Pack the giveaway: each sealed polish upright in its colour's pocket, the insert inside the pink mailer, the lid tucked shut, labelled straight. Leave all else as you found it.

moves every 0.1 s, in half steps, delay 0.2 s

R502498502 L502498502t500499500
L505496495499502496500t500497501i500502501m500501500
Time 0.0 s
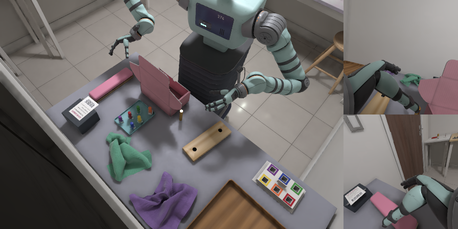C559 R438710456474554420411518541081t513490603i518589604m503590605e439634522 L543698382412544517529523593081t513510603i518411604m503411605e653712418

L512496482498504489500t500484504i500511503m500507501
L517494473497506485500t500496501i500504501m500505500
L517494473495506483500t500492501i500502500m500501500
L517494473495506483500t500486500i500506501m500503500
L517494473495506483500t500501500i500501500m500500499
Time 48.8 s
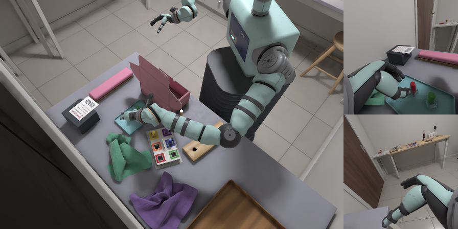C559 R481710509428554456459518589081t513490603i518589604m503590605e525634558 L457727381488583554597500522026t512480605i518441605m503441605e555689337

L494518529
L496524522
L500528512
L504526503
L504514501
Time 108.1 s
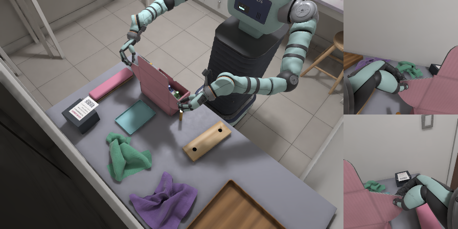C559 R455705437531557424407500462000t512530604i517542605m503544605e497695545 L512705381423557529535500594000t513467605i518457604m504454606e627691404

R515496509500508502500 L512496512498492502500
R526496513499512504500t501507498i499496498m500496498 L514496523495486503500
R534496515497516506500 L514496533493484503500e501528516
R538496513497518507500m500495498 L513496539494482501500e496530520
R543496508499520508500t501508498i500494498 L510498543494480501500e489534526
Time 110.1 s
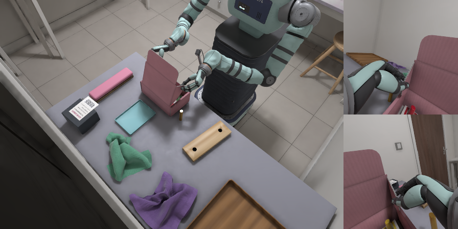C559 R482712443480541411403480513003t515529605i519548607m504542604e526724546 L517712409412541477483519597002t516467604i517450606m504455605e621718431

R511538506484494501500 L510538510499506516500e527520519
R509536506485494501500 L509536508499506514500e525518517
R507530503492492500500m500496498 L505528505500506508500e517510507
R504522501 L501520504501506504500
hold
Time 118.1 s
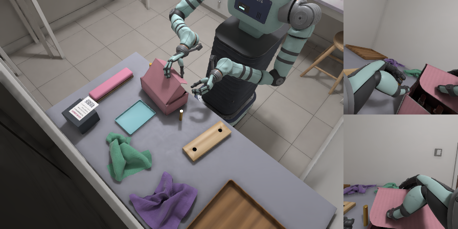C559 R508708422505560420414463466060t512504605i518576606m503576605e511711535 L531720412407533486491517598016t513475605i518446605m504446606e641729439

L449490450511522476500e459432415
Rt500500501 L444490451511524476500
L444492451511524476500
L442494452511522476500
Rt499500500 L435498455511522476500
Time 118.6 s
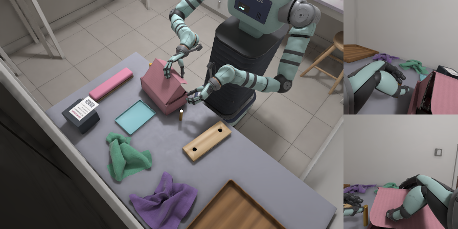C559 R508708422505560420414463466061t513503604i518576606m503576605e511711535 L522718398415552509515507599016t513475605i518446605m504446606e635714418

L426506463510522478500
L415516478510520480500
L416524492508516481500
L428526503505512485500
L459524515502508490500
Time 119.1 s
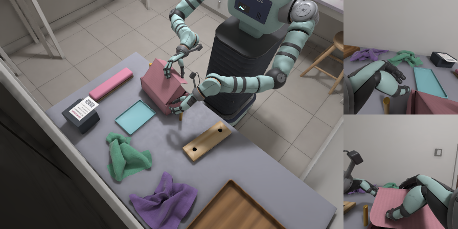C559 R508708422505560420414463466061t513502605i518576606m503576605e511711536 L502720388432566532535491593016t513475605i518446605m504446606e614693411

L493518525
Rt498501500 L512510523
Rt497501500 L512502512
Lt500501500
Lt499503500
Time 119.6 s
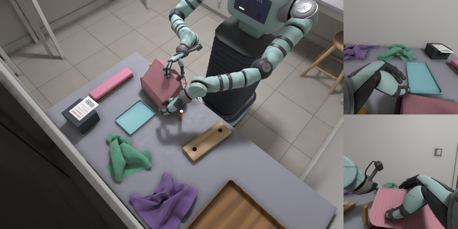C559 R508708422505560420414463466062t514502605i518576606m503576605e511711536 L493726391439570538540486591016t513474605i518446605m504446606e601688417

Lt498503500
R502500500499500506500t499503500i500499500m500499500 Lt498504500
R502502500500502512500t500510500i500495500m500497500
R504504499498502520500t500516500i500490500m500494500 Lt497505500
R505508497497504526500t500517500i500491500
R507510497496504530500t499517498i500491499m500492499 Lt497505501
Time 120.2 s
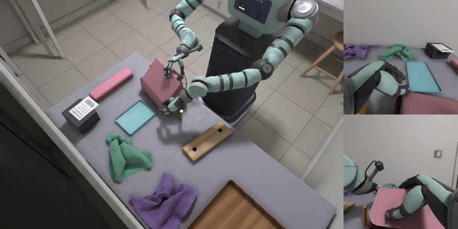C559 R508709422503560420415459467059t514503605i518574606m503576605e512712536 L494726391439570538540486591015t514473604i518446605m504446606e602688417

R507510497496506530500t499511498m500492499 Lt497506501
R507510497498506530500t499506499i500496500
R507510497498508530500t498499500i500501500m500498500e510506492 Lt497506501
R507512497499508526500t498493500i500504500m500500501 L504498503t496507501
R507510497498506522500t498491500i500505500m500502500
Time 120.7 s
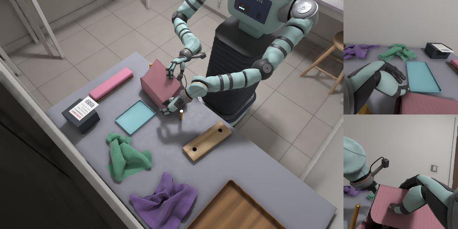C559 R508711422484556419427438471038t515517604i518566605m503569605e516715535 L494726391439570538540486591015t514474604i518446605m504446606e602688417

R504506499499504516500t498491500
Rt498494500 Lt496507502
Rt498496500
Rt498498500m501499500
Rt498499500 Lt495507501
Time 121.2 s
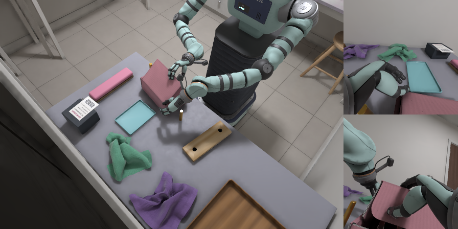C559 R508713421470552420438426475051t514507604i518570605m503572605e518716534 L494726391439570538540486591016t514475604i518446605m504446606e602688417

Rt498500500
R502502500499506504500t499504500i500498500m500499500 Lt495508500
R502508500500514510500t500511500i500494500m500497500
R504514503502516513500t500517499i500490499m500495500
R509518506502514511500t500518498i499490499m500494499
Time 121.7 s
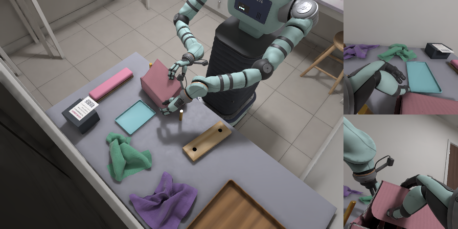C559 R509714421469551420438425476053t513506604i518570605m504572605e518717534 L494726391439570538540486591016t513475605i518446605m504446606e602688417

R511514506504510501500t500512498i499492499 L504488499
R509506504507504485500t500501500i500499500m499499500 L510468490
R509498504511502474500t500491501i500506501m499503501 L518454481493498497500e512478478
R509496504511500472500t500488501i500508501m500504501 L525452476485496493500t501497500
R509498504509500473500i500505500m500501500e508502491 L531462475478492490500t503495500i500499500m500499500
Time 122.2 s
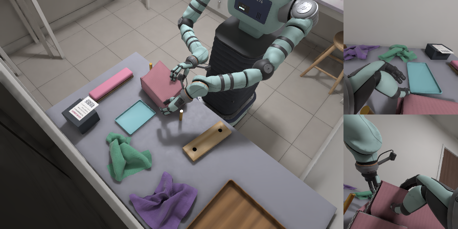C559 R510718422460554426437425480036t513518604i518564605m504569605e525721532 L495723390439570537540486591022t510481605i518446605m504446606e603687415

R511504506509502473500t500492500i500505500m500503500e510504492 L533476476472490489500
R511510508509502473500 L533482476470490488500t502497500
R511512508506500477500t500496500i500505500m499501500 L533484476468490486500
R509516506505500485500 L533486478468490486500
R507524505503502493500 L533486478468488486500
